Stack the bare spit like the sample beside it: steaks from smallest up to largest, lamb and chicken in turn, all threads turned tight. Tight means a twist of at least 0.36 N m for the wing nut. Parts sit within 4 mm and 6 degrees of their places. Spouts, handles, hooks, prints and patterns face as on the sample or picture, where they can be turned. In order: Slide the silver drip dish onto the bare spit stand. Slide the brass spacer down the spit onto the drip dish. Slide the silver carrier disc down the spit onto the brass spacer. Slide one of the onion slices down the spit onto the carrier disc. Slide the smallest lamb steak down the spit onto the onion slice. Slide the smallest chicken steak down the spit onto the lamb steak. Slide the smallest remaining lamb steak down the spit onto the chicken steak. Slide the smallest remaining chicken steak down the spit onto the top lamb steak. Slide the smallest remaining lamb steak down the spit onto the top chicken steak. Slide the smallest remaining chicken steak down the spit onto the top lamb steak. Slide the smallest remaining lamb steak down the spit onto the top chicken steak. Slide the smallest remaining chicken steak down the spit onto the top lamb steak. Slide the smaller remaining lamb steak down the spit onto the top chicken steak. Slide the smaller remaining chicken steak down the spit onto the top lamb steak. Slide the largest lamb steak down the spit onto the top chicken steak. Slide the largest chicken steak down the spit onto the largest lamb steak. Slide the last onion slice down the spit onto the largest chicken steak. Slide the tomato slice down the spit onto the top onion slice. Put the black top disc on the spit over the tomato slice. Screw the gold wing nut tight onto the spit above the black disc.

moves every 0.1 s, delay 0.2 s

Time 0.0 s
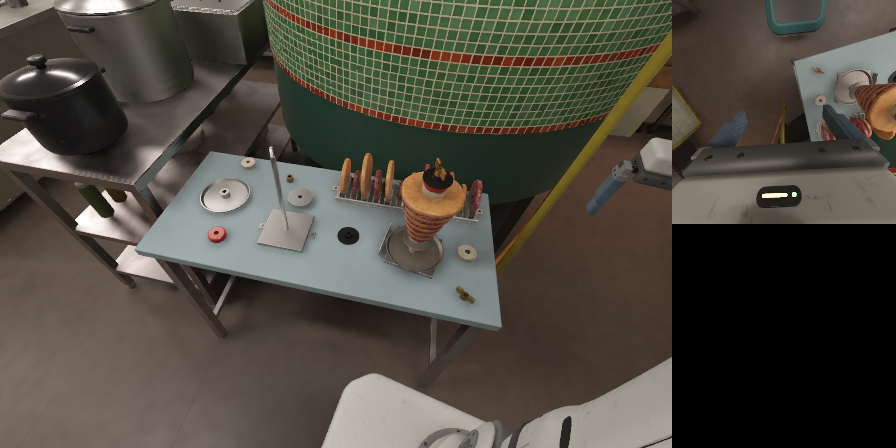C550 R620596335500600500408500539110e563515267 E524550

hold
R500497500
R500490500e500491500
R500482500e500482500
R500479500e500477500
R500481500e500479500
R500487500e500485500
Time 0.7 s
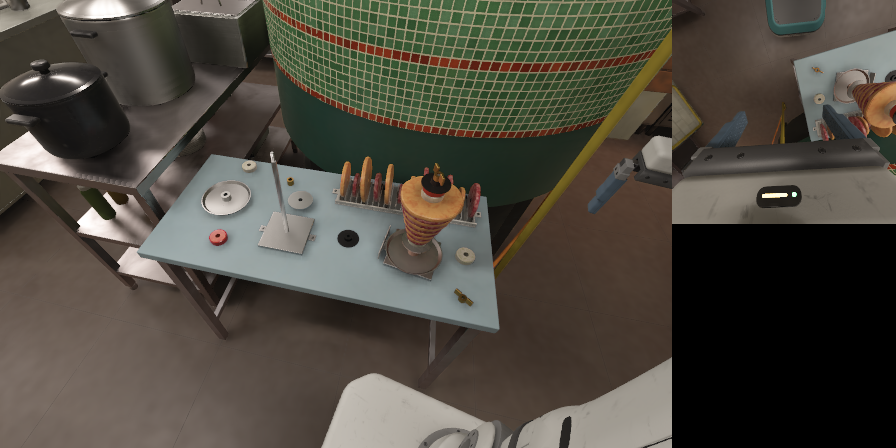C550 R620595335500600500408500539110e563515267 E524551

hold
hold
hold
hold
hold
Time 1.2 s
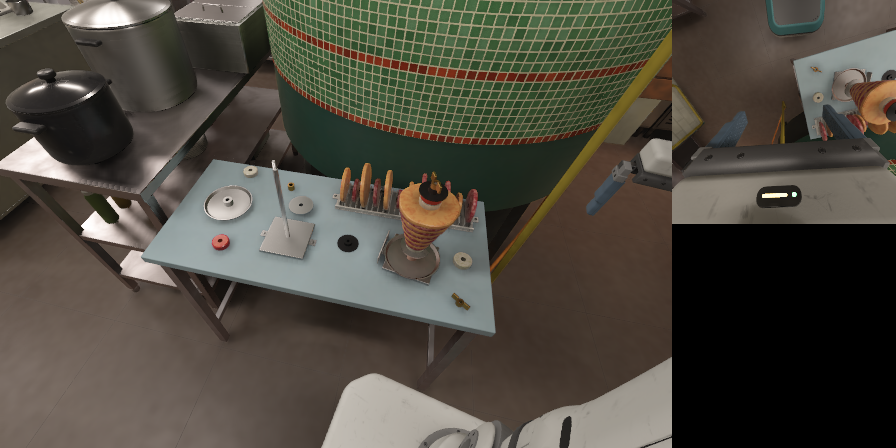C550 R620596335500600500408500539110e563515267 E524550

B500500505
B500500516
B500500533
R499500500 B500500550
R498500501 B500501566
B500501580
B501502592
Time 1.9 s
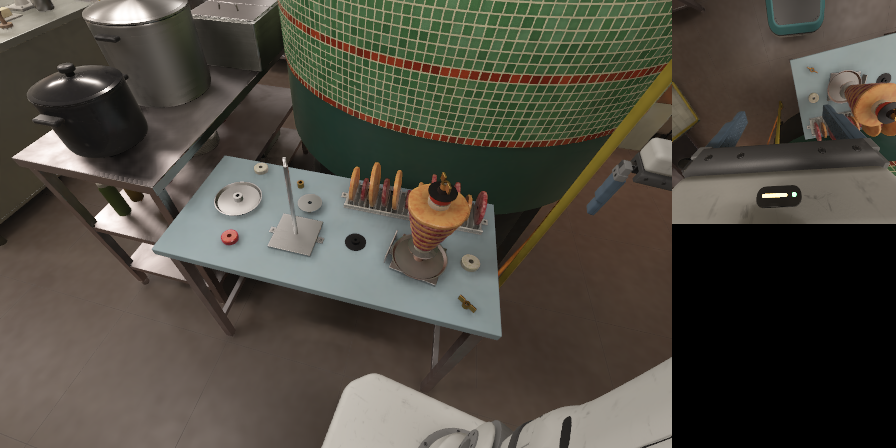C550 R620596335500600500408500539110e563515267 E524550

R499500501 B501502601
B501502607
R500499500500499500500 B501503609
R500499499 B502506604
B500505598
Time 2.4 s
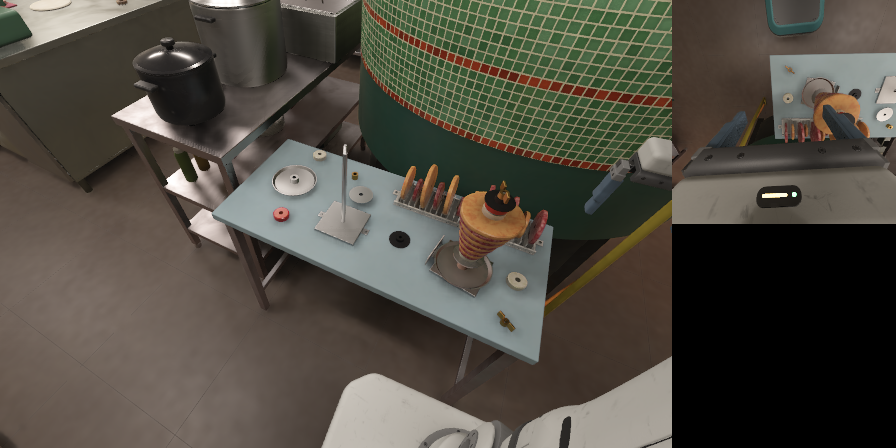C550 R619596336500600500408500539110e562515268 E524550

B498505589
B500509571
R500501502 B500510555
B499509539
R503499496 B500510526
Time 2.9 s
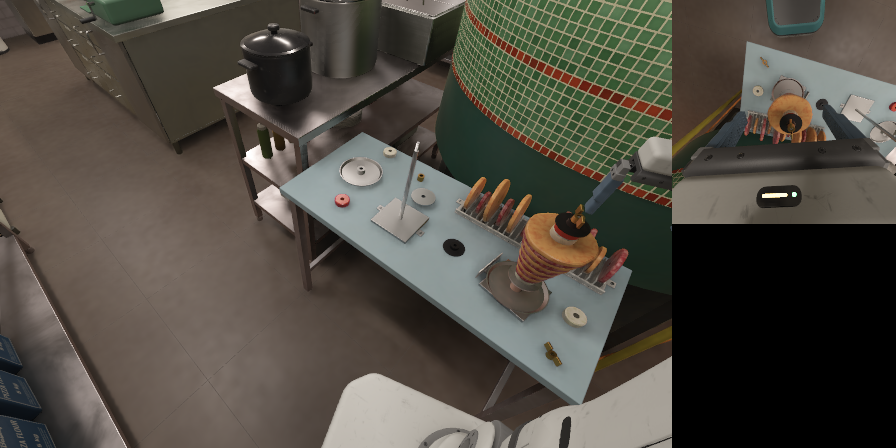C550 R619596336500600500408500538110e563515267 E524551

R501499499500501500500 B503511520
B507511524
B511511532
R500500499 B516511539
B520511545
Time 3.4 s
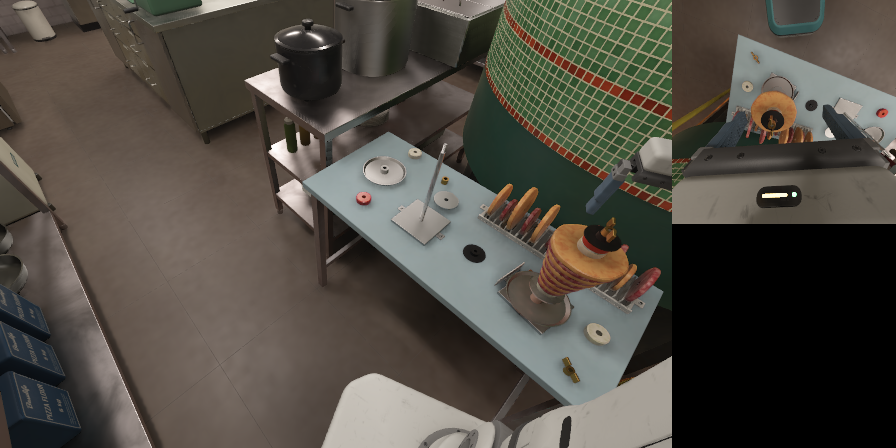C550 R620596336500600500408500539110e563515268 E524550

B523511550
B525511557
B528512565
B530512572
R499500501 B531512580
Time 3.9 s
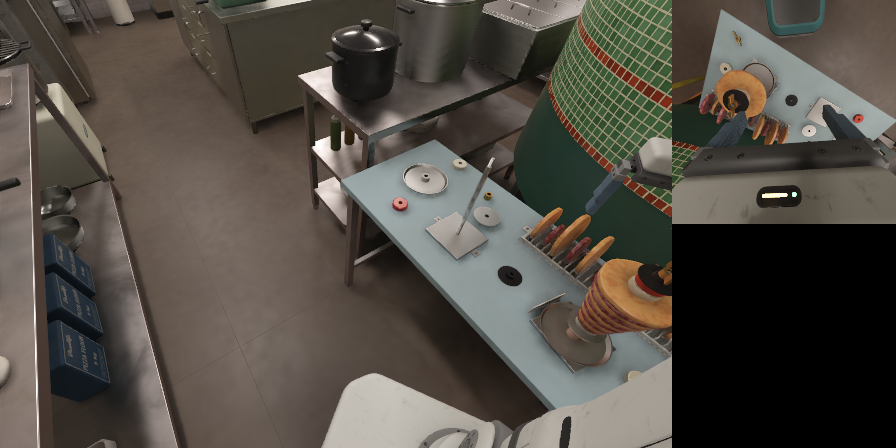C550 R620596336500600500408500539110e563515267 E524551

B533514583
B534515586
B532513587
B531514588
B534520579
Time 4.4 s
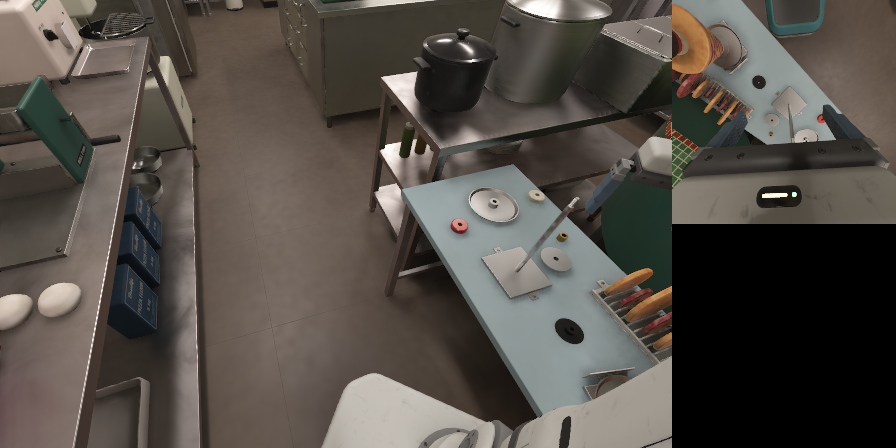C550 R620596335500600499408500539110e564515267 E524550

B531518577
B526515572
B525519560
R499501503 B522522550
B516520549
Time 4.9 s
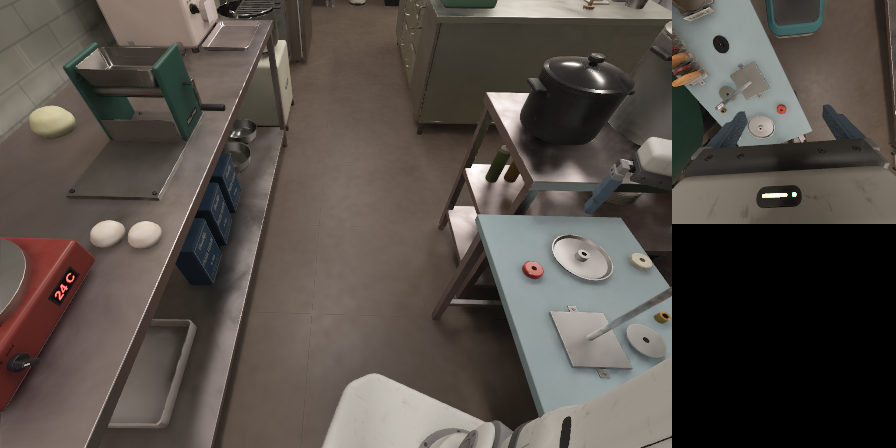C550 R619595336500600500408500539110e562515271 E524551

B514522542
B511526529
B507525523
B502525512
R502499496 B499527498
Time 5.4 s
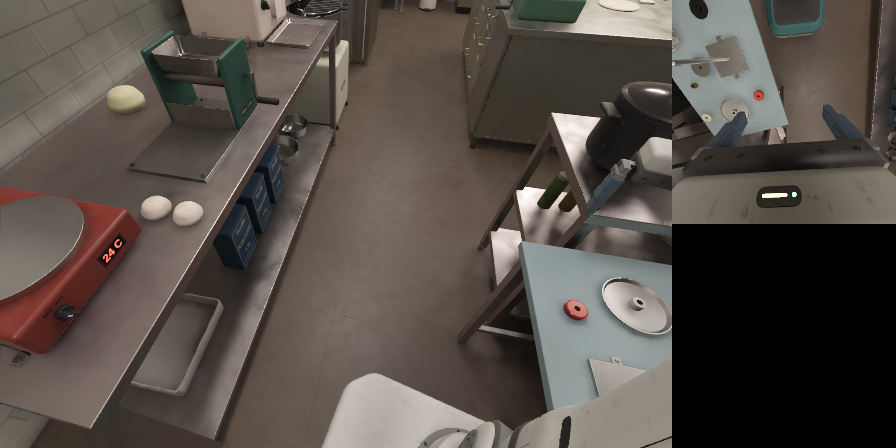C550 R620596335500600499408500539110e564515266 E524550

R500500500
hold
hold
hold
hold
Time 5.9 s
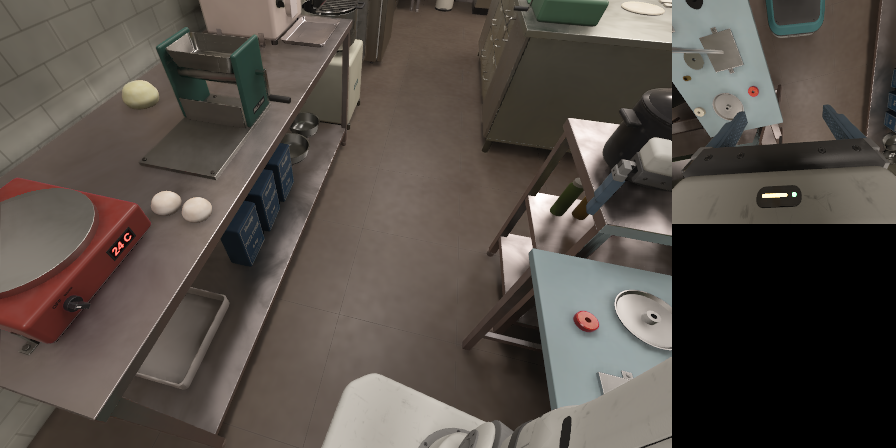C550 R620596335500600500408500539110e563515267 E524550

hold
hold
B500500500 E494500
E475500
E447500
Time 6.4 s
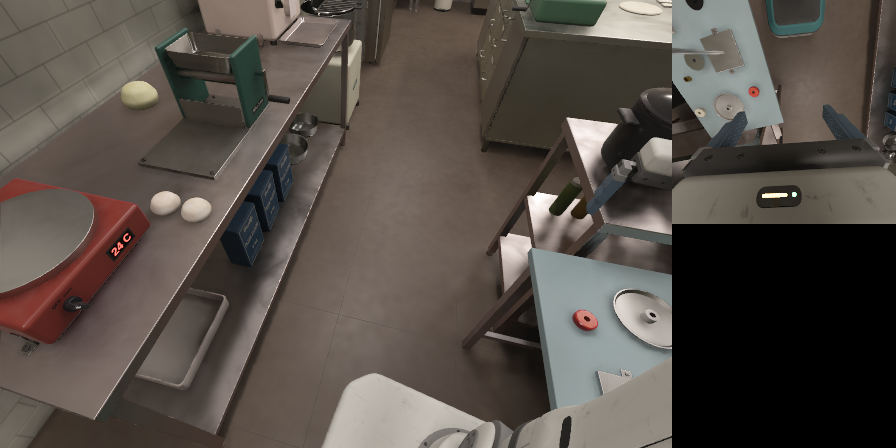C550 R620596336500600500408500538110e563515268 E523551

R498500500 E415500
E386500
R499500501500499500500 E362500
R499500501 E346500
E340500
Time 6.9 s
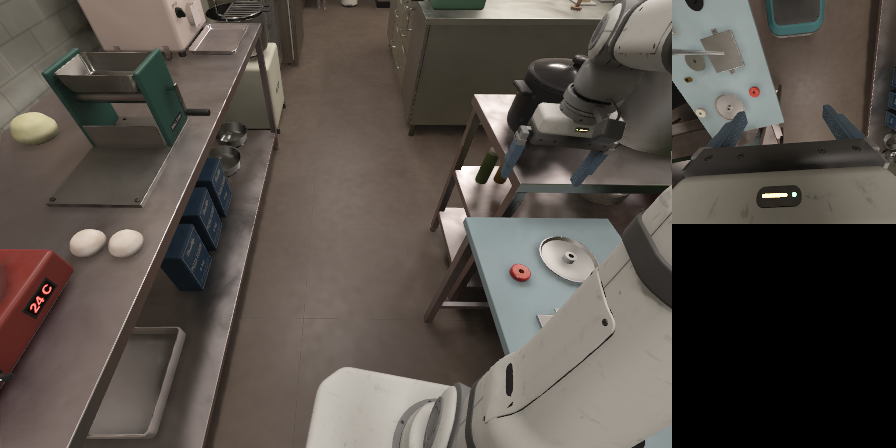C550 R575596372500600500400500502110e547515287 E502550

E343500
E355500
E375500
E403500
E437500
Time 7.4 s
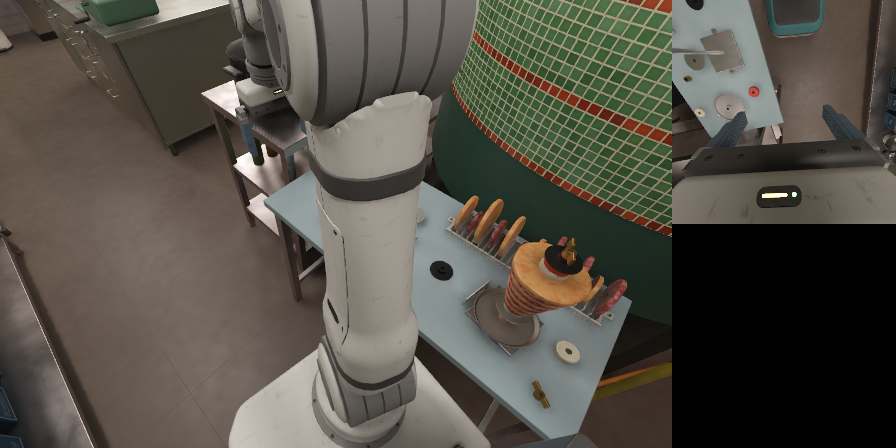C550 R452596381500600500431500428110e495515303 E455550

hold
hold
hold
hold
hold
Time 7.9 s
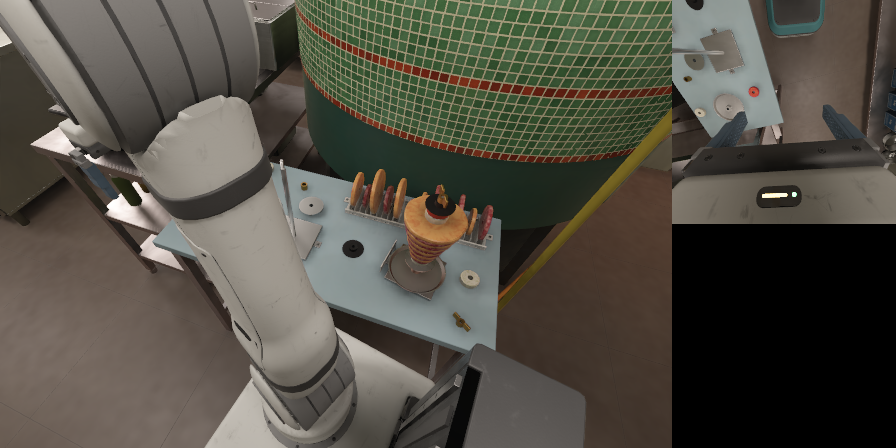C550 R414596361500600500453500412110e477515298 E439550

hold
R500501502500500500460
R499509511500498499460
R497520522500496497460
R497533534501491492460
R498542542501485489460
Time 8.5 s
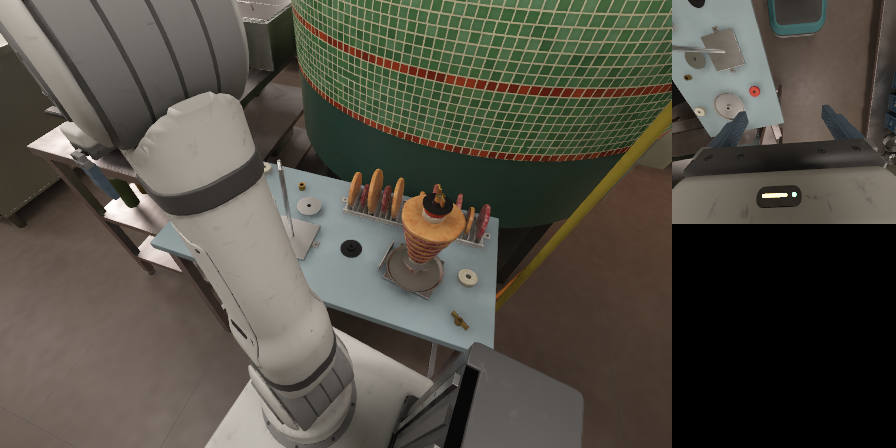C550 R413600365502600500456501410098e473516303 E439550

R499545546501482487460
R500546547502482487465
R500546546502482487500
R500546546502482487500
R499547547502481487500
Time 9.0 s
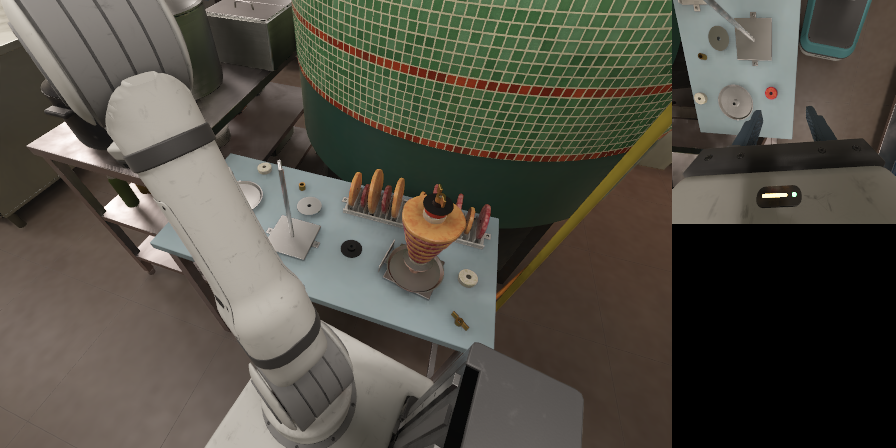C550 R412623389524597505486509401053e455528324 E439550

R500547547502481487500
R500546546502482487500
R500545546502482487500
R500546547502481487500
R500547547503481487500
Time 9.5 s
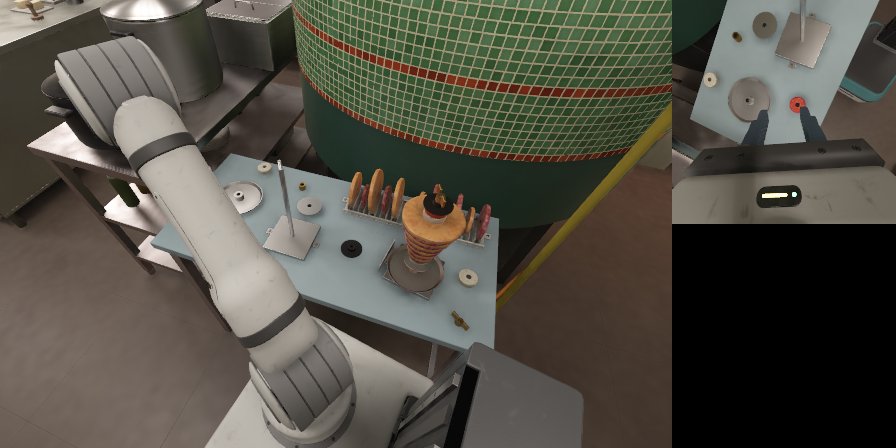C550 R412648413542589518521510403045e440549343 E439550

R500547546503481487500
R501547545502481486500
R502548544502482487500
R504548541502483488500
R505541530502487491500
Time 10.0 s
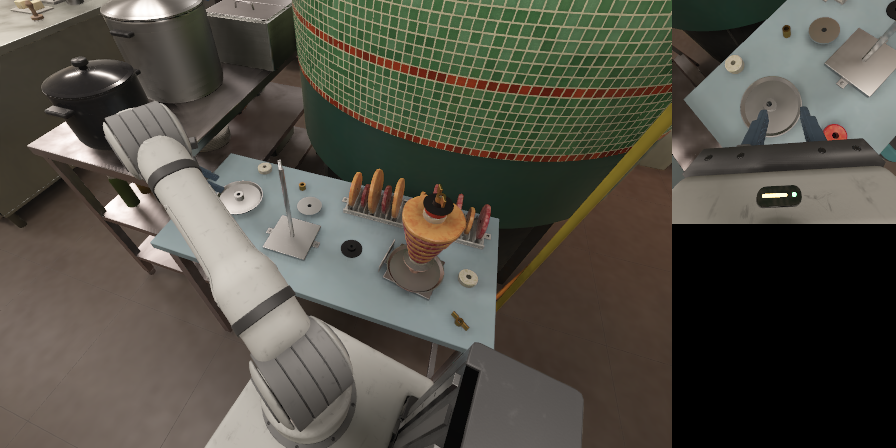C550 R412673438553576537554503416045e430578357 E439550

R505531519502492495500
R503516509
R502505503
hold
hold
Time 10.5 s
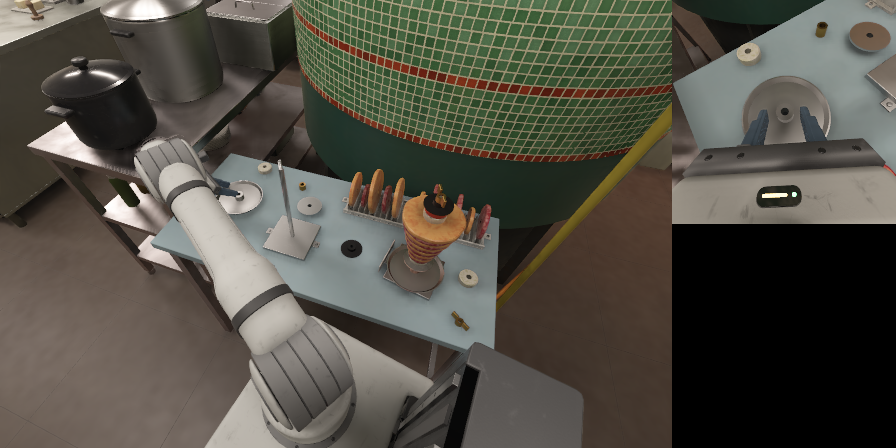C550 R414687447555570545564499423045e429593361 E439550

R503507502
R506514504
R507519505
R506518505
R505515504
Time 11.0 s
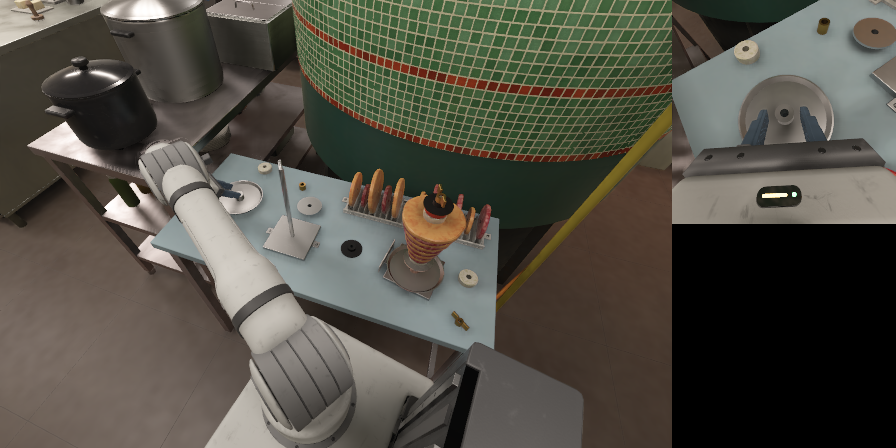C550 R416693449555571545564499423045e430596363 E439550

R504511503500500500478
R502506501
R501502501
hold
hold
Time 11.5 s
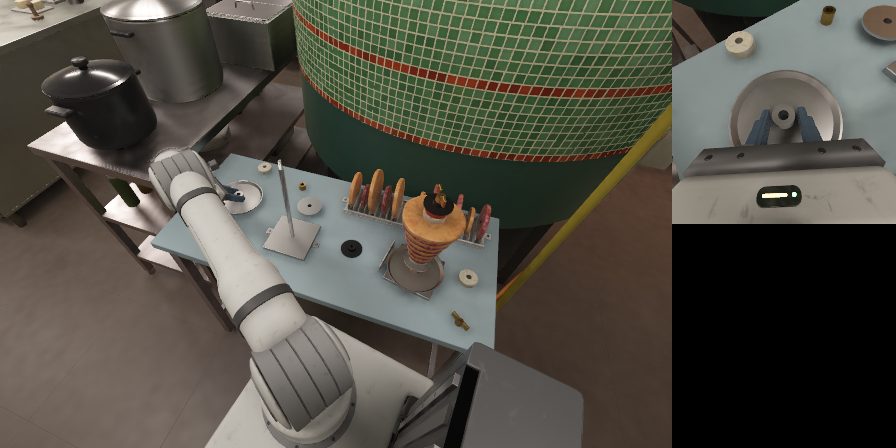C550 R418697450555570545564499423030e431601364 E439550

R500500500
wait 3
R500487500
R501471499
R503452495
R507443488
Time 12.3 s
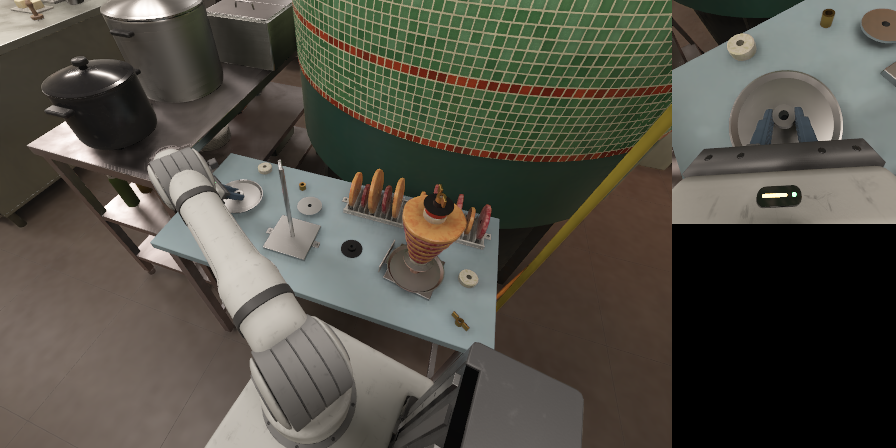C550 R418692450555571545564499424030e431596363 E439550

R510439484500502500500
R514439481500504500500
R517440479500509499500
R520440478500513499500
R521442477500516500500
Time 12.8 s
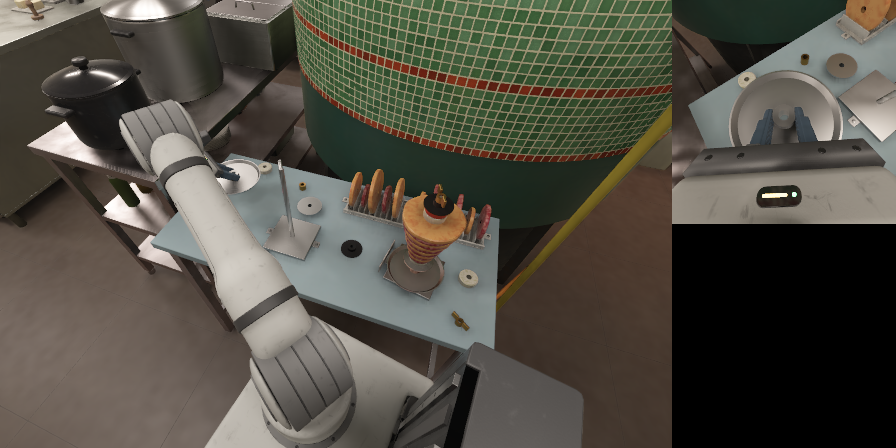C550 R424661441557571542560499420030e436568356 E439550

R523442477500517500500
R526443476499517499500
R527444476499516499500
R529446475500516500500
R532448474500516500500
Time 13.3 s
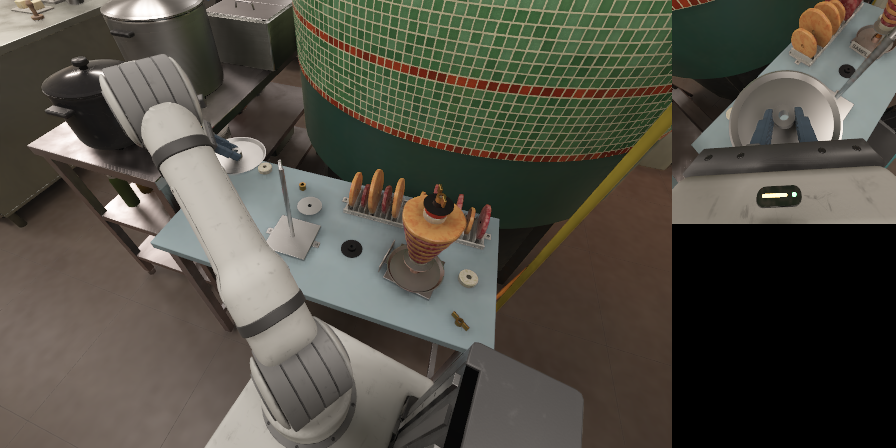C550 R436632429567571523535499406030e446550348 E439550

R537452472500517499500
R541460470500516499500
R545477466500514499500
R546494465500512500500
R536509472500508500500
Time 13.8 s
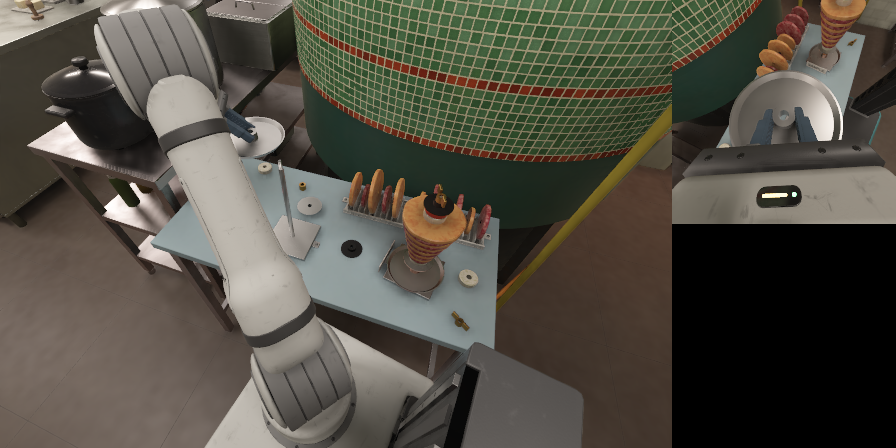C550 R456611414571571505508499400030e459534338 E439550

R523516481
R511513491499501499500
hold
hold
hold
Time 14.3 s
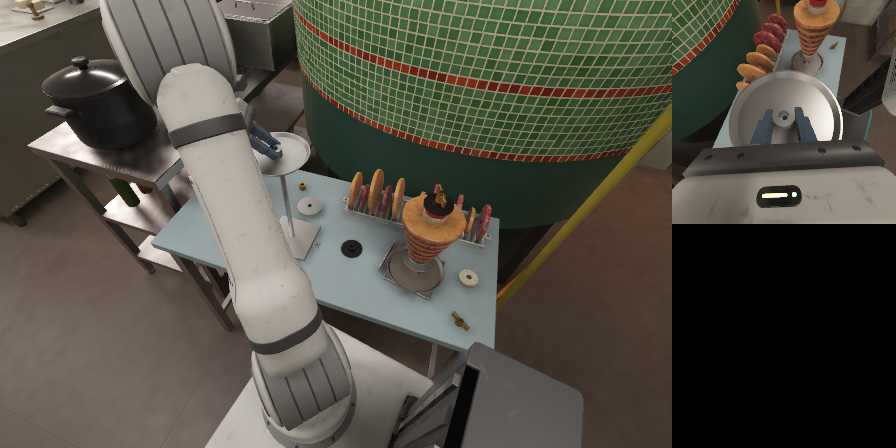C550 R468616405571570499500499400030e464530334 E439550

R502504500
R504509500
R504513500
R501515500
R500517500
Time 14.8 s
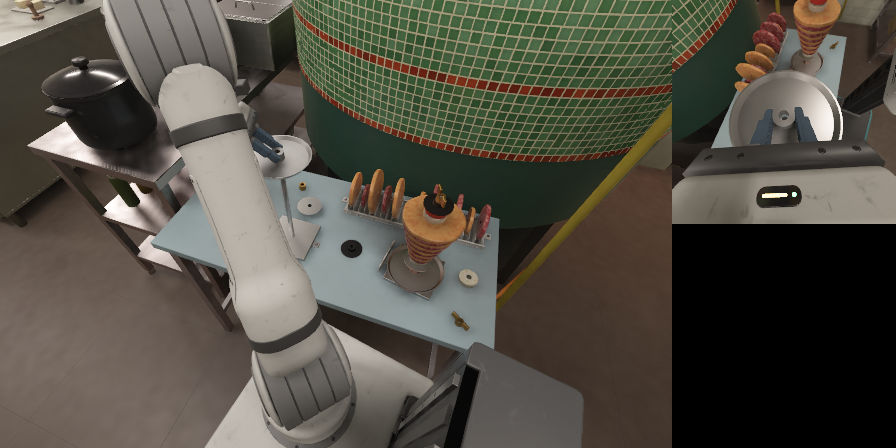C550 R469619405571570499500499400030e464531335 E439550

R500518499
R500523499
R500531499
R500543500
R500552500
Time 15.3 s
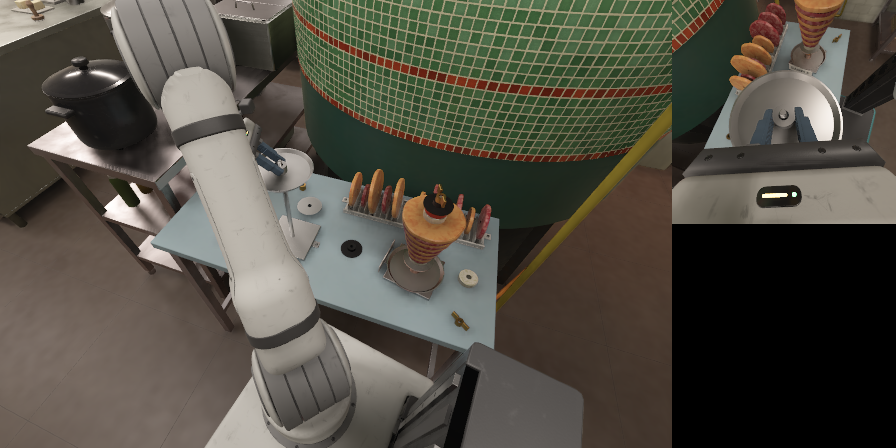C550 R469631405571570499500499400030e461535340 E439550

R500557500
R500558500
R500558500
R500557500
R499557499
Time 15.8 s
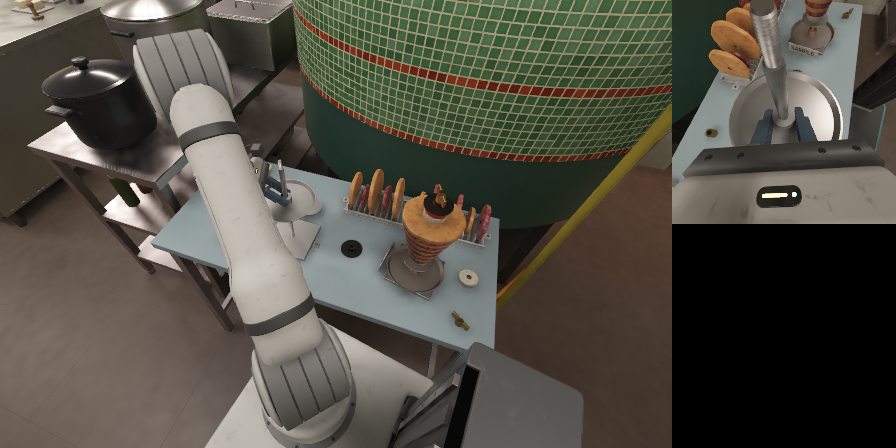C550 R469661405571570499500499400030e455550353 E439550

R499555499
R500549500
R500540500
R500527500
R500517499501500500511
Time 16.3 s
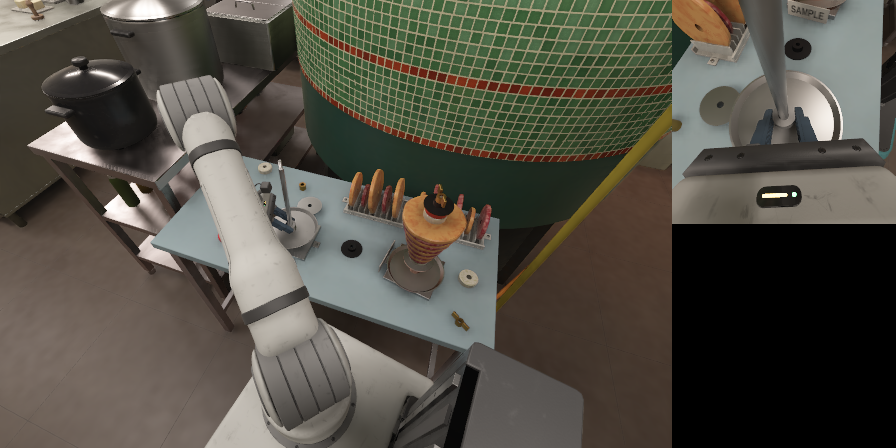C550 R469689405571570499500499400030e449569364 E439550

R500508499
R500503499
R500500500
hold
hold
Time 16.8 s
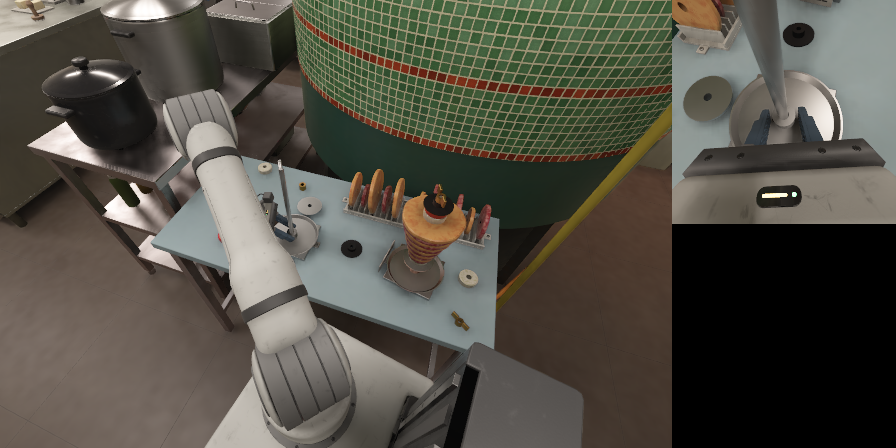C550 R469694405571570500500499400041e448572366 E439550

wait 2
R493493500
R486485500
R480480501
R480479505
R484477523500498500500
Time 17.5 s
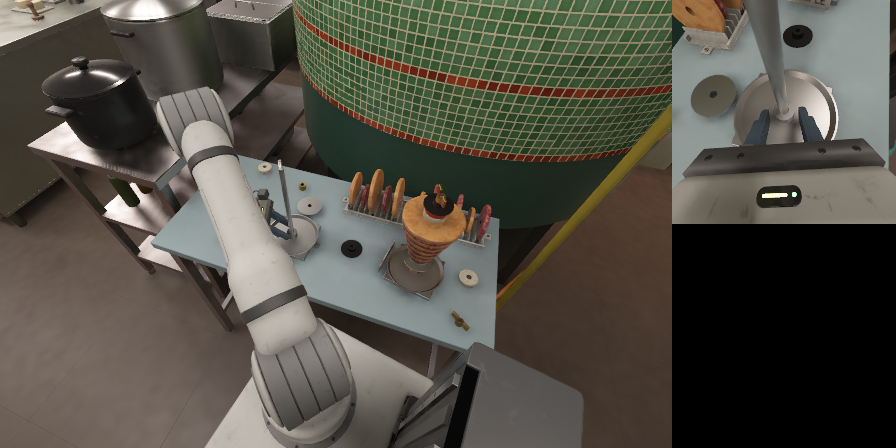C550 R464689406571570500500500400041e446570363 E439550

R490477542499496500497
R498482556499492500500
R504490562500488500500
R509496565501486500500
R512502565501485500500
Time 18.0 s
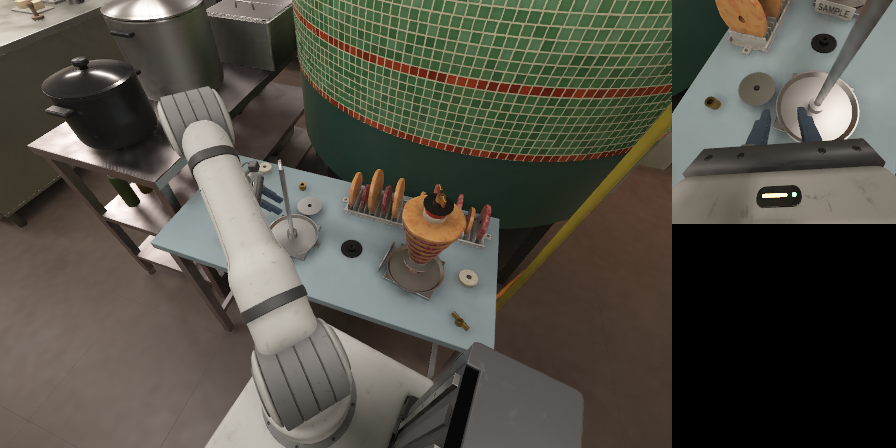C550 R459679428571570507511498401038e448572366 E439550

R515509563501485500500
R517515558501486500500
R516519543500491500500
R513520527500495500500
R507513512
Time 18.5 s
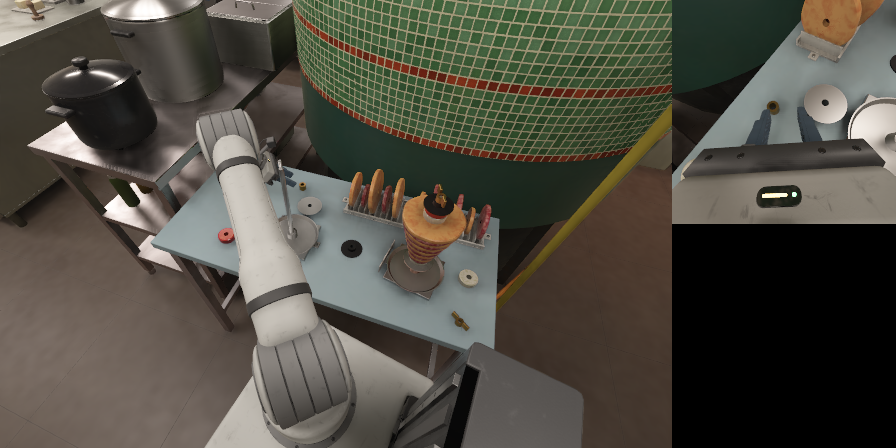C550 R467684458567571522533498406038e455589375 E439550

hold
R500500500
hold
R501502500
R503507501
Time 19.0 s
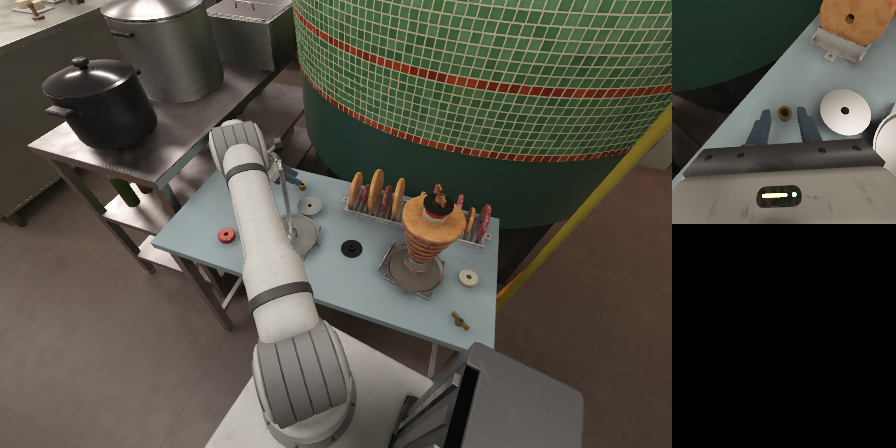C550 R468687461567571524535499406038e456593377 E439550

R506513502
R507518502
R507518502
R506515502
R504510502501500500479
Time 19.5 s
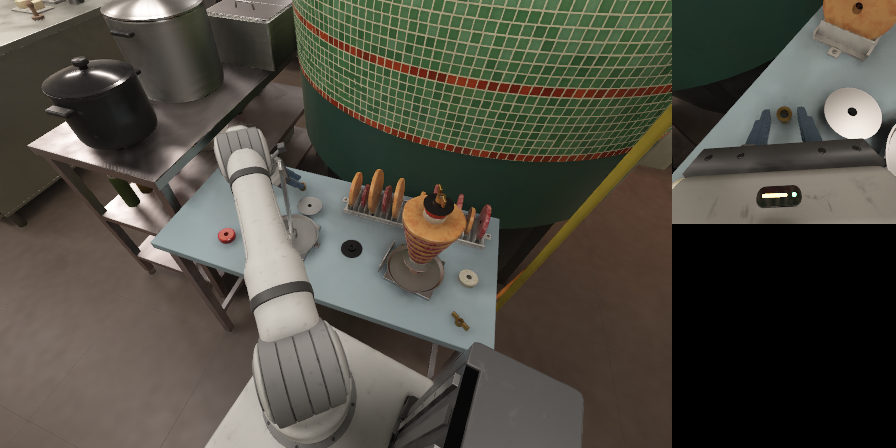C550 R471694462567571523534499406038e457598378 E439550

R502506500
R501502500
hold
hold
R500500500
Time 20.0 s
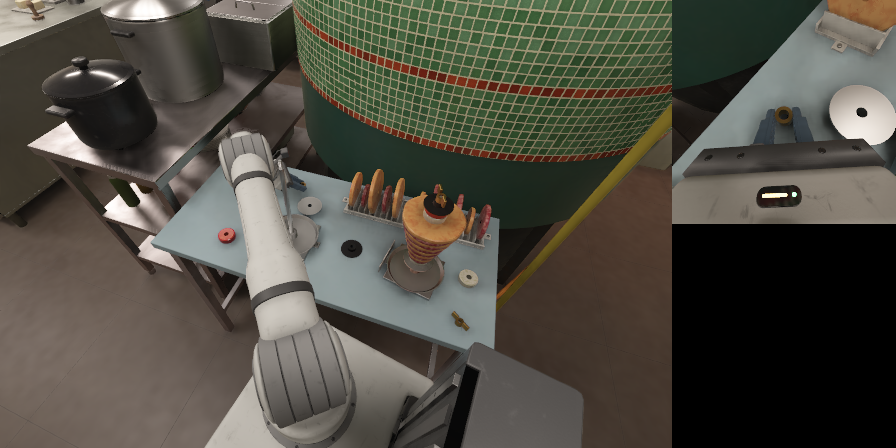C550 R472697463567570524534499406023e458601379 E439550

R500500500500500500493
R500500500500500500504
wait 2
R500487500
R500472499
R500455495
R499446488
R498442482499501500500
R498442477499503500500
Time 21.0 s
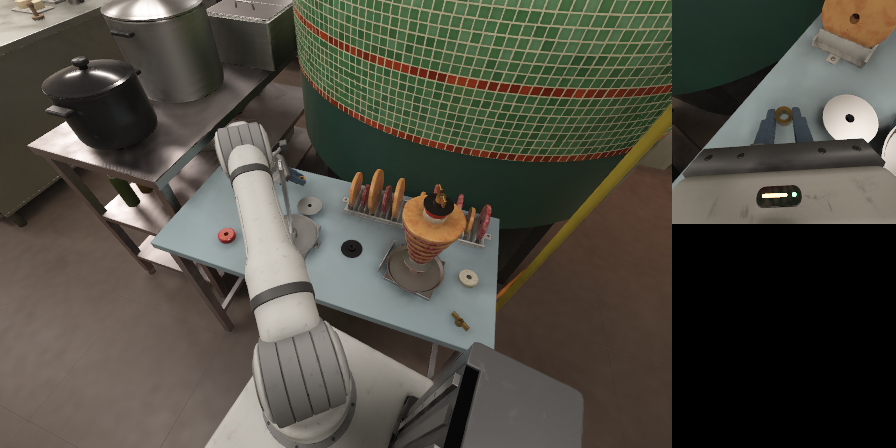C550 R472681460567570524535500406023e458585375 E439550

R498443474500507500500
R498443471500512500500
R498444469500514500500
R498446467499515500500
R497447463499515500500
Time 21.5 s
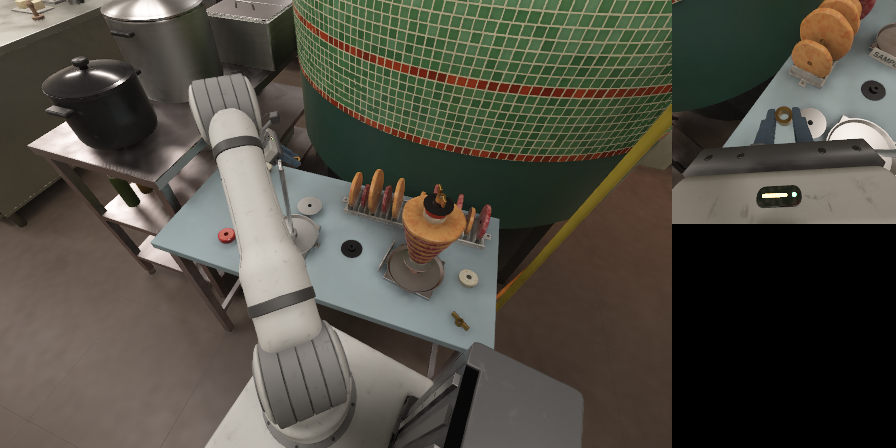C550 R471654448569571516523500403023e459561364 E439550

R496449461500515499500
R496451458500515499500
R496455455499515500500
R495461450499514500500
R495469448500513500500
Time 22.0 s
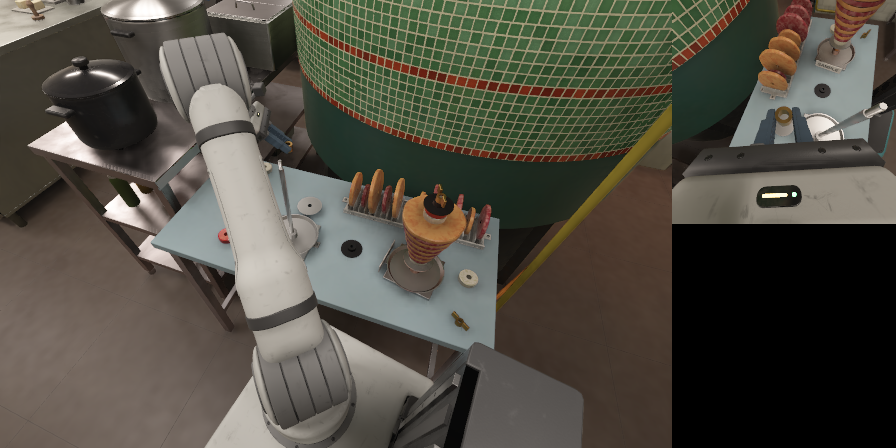C550 R470627427571570498498500400023e462543351 E439550

R496484456500508499500
R497497468
R498503483499501500500
hold
hold
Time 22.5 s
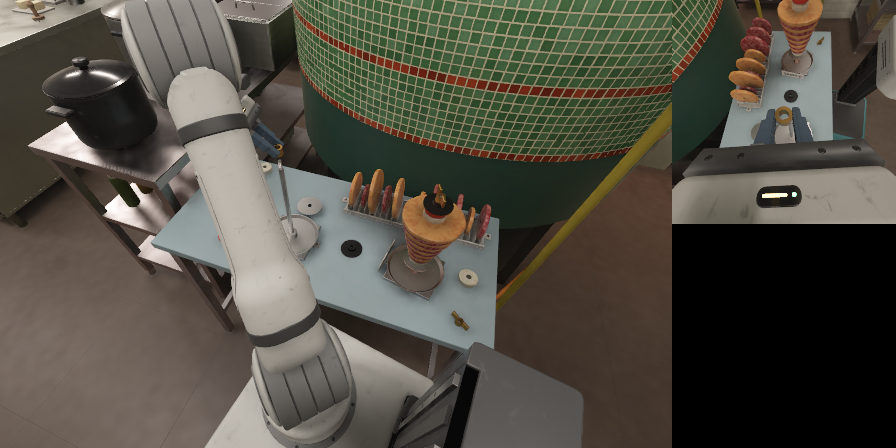C550 R468617405570570488484500401023e463533339 E439550

R500500500
hold
R502504500
R503509501
R503516501
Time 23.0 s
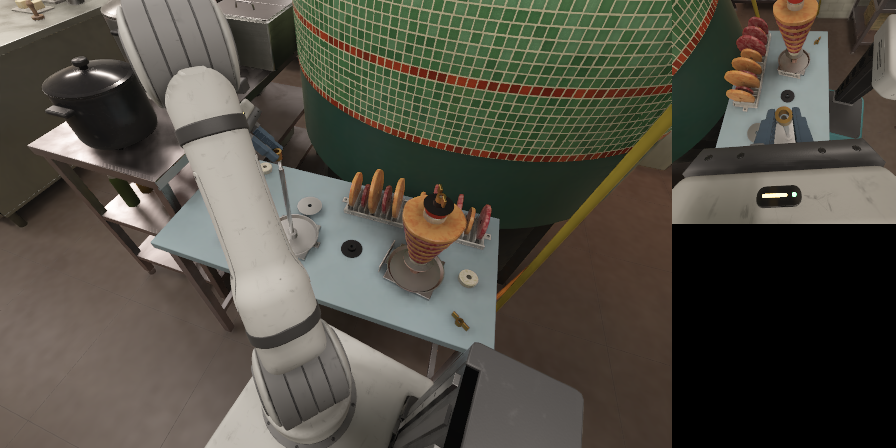C550 R468618405570570488483499401023e463533339 E439550

R501520500
R500519500
R500519500
R500530500
R500544500
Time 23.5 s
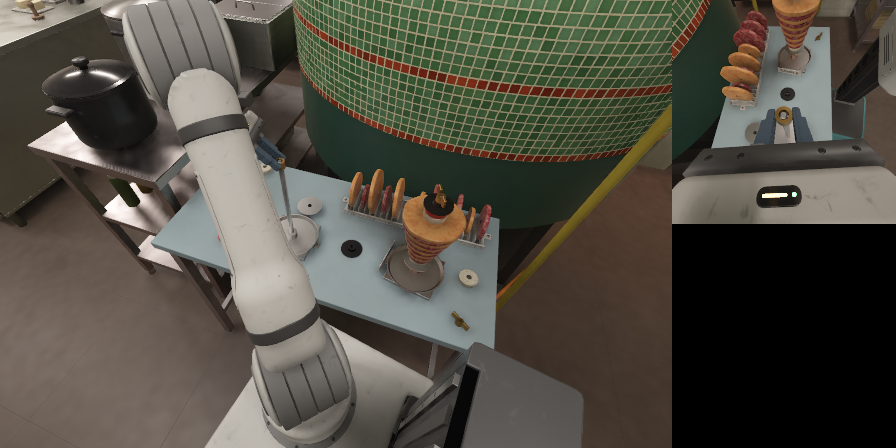C550 R469626405570570488483499401023e462536343 E439550

R500554500
R500558500
R500559499
R500560500
R500560500
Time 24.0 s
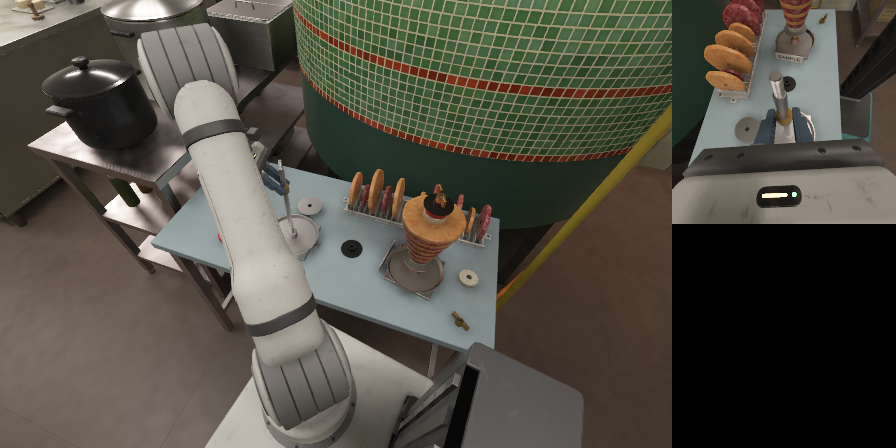C550 R469652405570570487483499401023e456549354 E439550

R500558500
R500551500
R500543500
R500530500
R500519500500500500511
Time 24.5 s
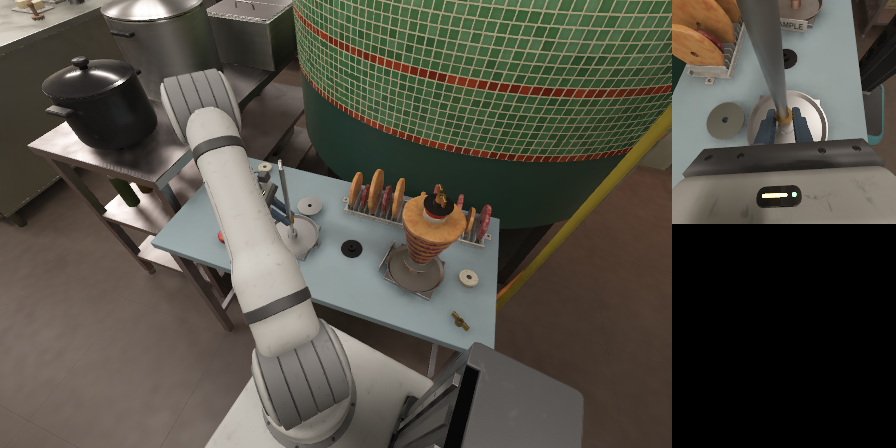C550 R469682405570570487483499401023e451568365 E439550

R500509500
hold
hold
hold
hold
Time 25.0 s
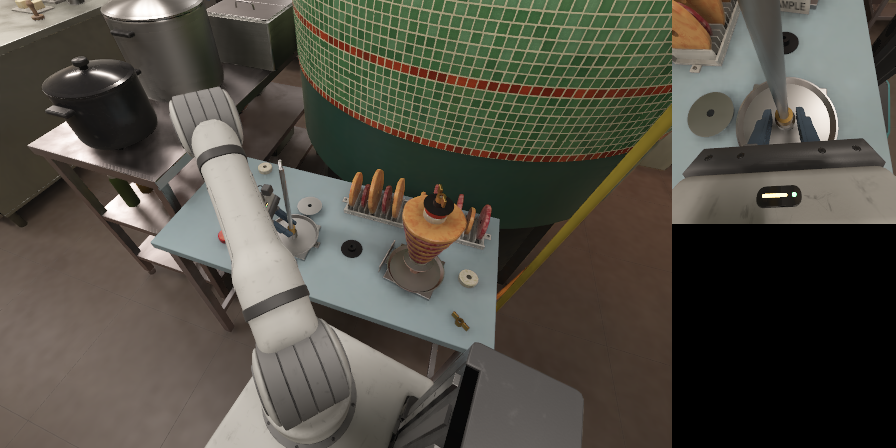C550 R469689405570570488483499401034e450572367 E439550

R493493501
R486486502
R482481503500500501500
R481480506499499503500
R481479519497494513500
